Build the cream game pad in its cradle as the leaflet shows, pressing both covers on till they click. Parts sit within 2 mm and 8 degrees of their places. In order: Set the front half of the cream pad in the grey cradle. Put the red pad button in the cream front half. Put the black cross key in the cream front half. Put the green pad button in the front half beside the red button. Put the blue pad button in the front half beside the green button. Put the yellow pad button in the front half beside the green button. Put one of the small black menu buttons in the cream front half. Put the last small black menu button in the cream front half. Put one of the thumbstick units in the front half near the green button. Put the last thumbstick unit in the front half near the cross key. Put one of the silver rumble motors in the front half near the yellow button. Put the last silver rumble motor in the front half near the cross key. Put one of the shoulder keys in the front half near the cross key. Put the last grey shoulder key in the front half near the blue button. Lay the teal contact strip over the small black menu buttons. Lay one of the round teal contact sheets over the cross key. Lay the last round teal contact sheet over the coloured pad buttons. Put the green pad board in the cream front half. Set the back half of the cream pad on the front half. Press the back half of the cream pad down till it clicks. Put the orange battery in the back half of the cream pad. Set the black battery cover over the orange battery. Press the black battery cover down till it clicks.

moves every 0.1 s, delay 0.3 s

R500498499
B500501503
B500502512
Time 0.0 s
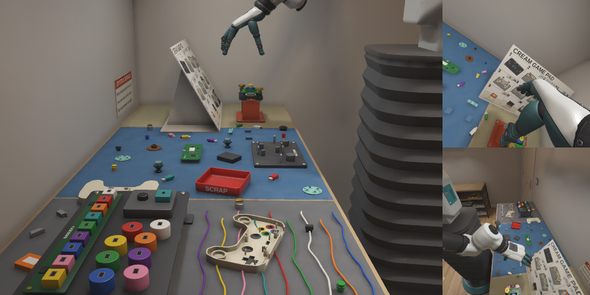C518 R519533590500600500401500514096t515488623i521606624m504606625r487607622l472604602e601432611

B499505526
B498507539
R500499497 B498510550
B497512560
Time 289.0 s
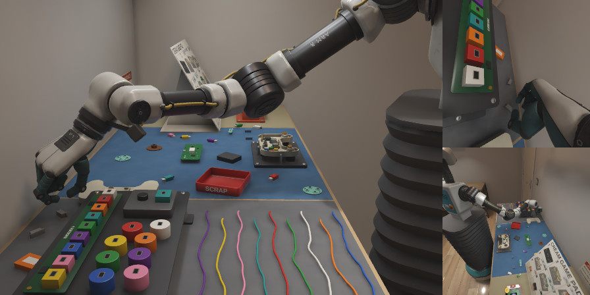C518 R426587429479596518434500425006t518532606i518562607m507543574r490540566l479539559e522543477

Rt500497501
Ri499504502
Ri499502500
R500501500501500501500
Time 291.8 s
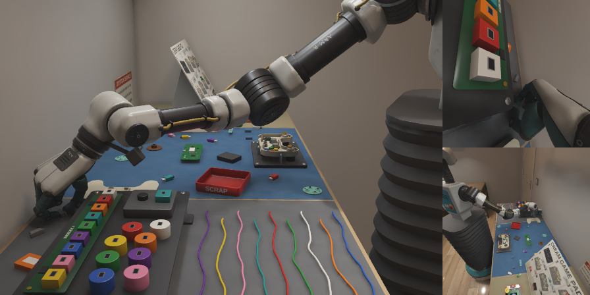C518 R424595428475594523434500425001t518534606i518557607m507544570r490541562l479540556e524546470

R502479500i500498499
R502477501
R501479501
R501484501
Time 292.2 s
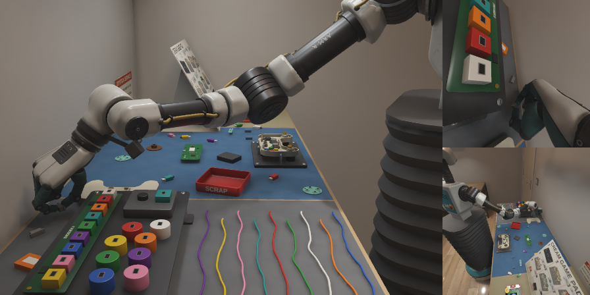C518 R424591428475594523434500425001t517535606i518557608m507544570r490541562l479540556e523545471

R501489500
R502493500
hold
R502497500
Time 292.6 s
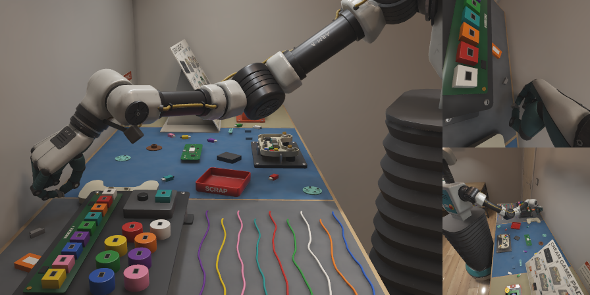C518 R424584429475594523434500425000t517535606i519557607m507544570r490541562l479540556e522543474

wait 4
B498502494
B494505483
B489508469
B485512457
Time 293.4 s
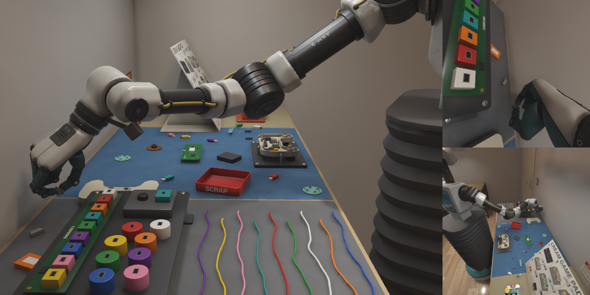C518 R424583428475594523434500425000t517535606i519557607m507544570r490541562l479540556e522543474

B482515446
B479518437
B477520429
B475523423
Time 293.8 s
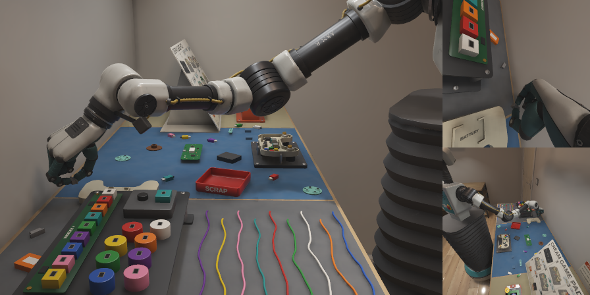C518 R426584442476594525429501429000t517535606i519557607m507544570r490541562l479540556e529543485

B475523420
B474524419
B474523421
B475522423
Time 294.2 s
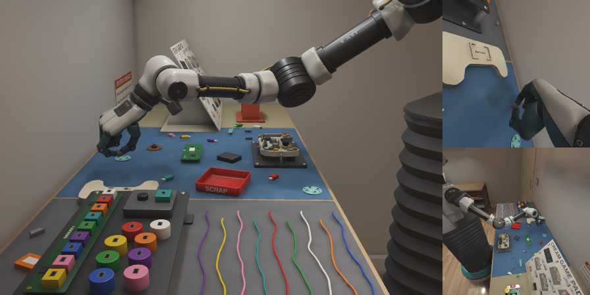C518 R443583489482594529416500446000t517535606i519557607m507544570r490541562l479540556e549543506

B477520428
B480518437
B482515446
B486512457
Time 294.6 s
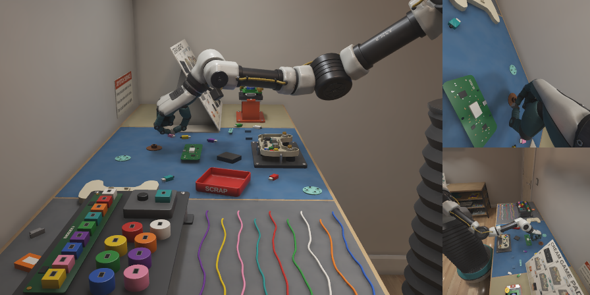C518 R471583534489594532406500467000t517535606i519557607m507544570r490541562l479540556e578543527

B489509469
B493505481
hold
hold
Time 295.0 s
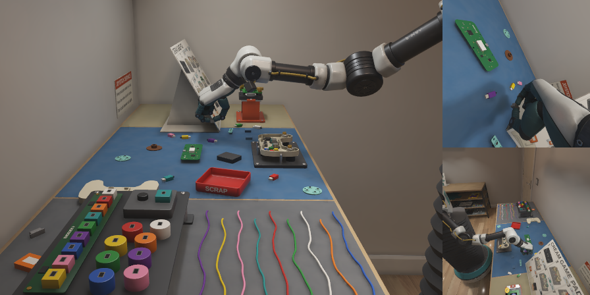C518 R496583561494594534402500482000t517535606i519557607m507544570r490541562l479540556e600543537

hold
hold
hold
hold
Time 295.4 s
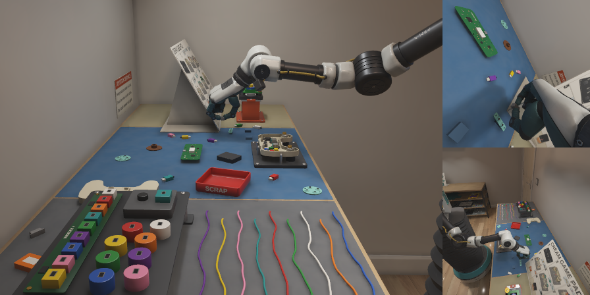C518 R501583566495594534401500485000t517535606i519557607m507544570r490541562l479540556e605543538

hold
hold
hold
hold
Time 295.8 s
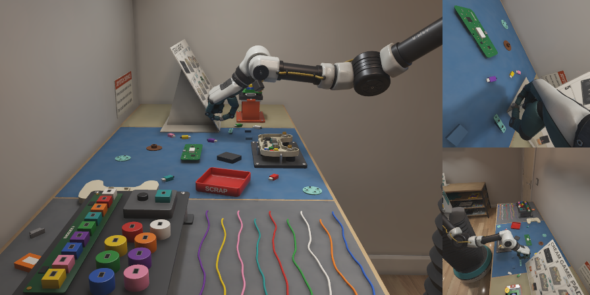C518 R501583566495594534401500485000t517535606i519557607m507544570r490541562l479540556e605543538

hold
R508495491500501500500
R515492481500502500500
R524491469500504500500
R529492461500505500500
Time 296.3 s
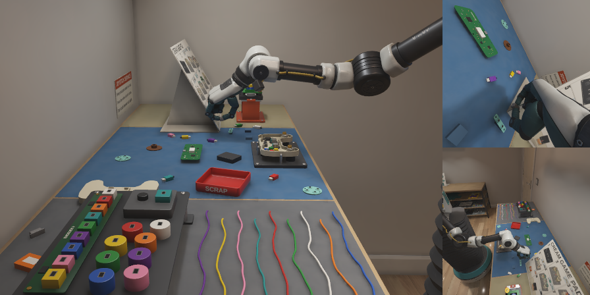C518 R501583566495594534401500485000t517535606i519557607m507544570r490541562l479540556e605543538

R532495455500507500500
R533496453500508500500
R533497453500508500500
R531497457500507500500
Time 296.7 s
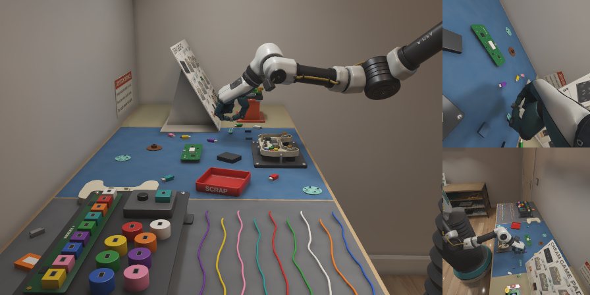C518 R508581556497594534401500490000t517535606i519557607m507544570r490541562l479540556e613546542

R527499463500506500500
R521501470
R514504479500502499500
R509505487
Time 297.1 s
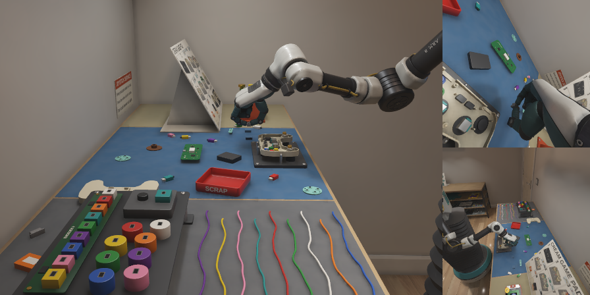C518 R522580537500594535400499500000t517535606i519557607m507544570r490541562l479540556e621554539

R504503494
R502501498
hold
hold
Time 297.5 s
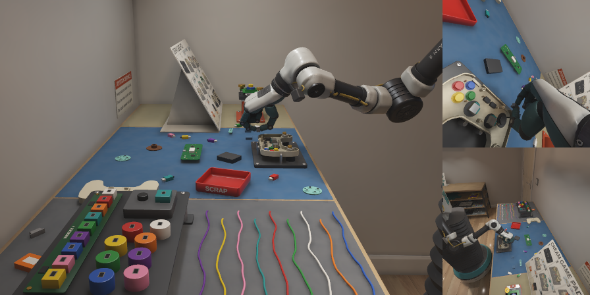C518 R527582530501594535400500503000t517535606i519557607m507544570r490541562l479540556e624560532

hold
hold
R500499499
hold
hold
R500498499
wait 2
